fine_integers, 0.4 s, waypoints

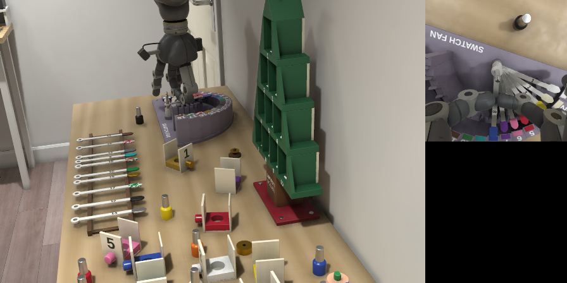R 807 69 49, 0 0 -100, 29 96 0, 1, tips 0 -14 158, 30 106 170, 0 10 160, -30 106 170. Camera -6 -944 513, 61 68 -41, 72 -69 -6
80740,6902,4929,-4590,-31052,-15,77,0,-1363,15789,3034,10632,17032,0,1043,16010,-3034,10633,17032

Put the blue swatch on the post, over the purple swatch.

80763,6908,4188,-4583,-31066,-31,0,0,-1078,15607,3034,10672,16999,0,689,15809,-3034,10672,16999
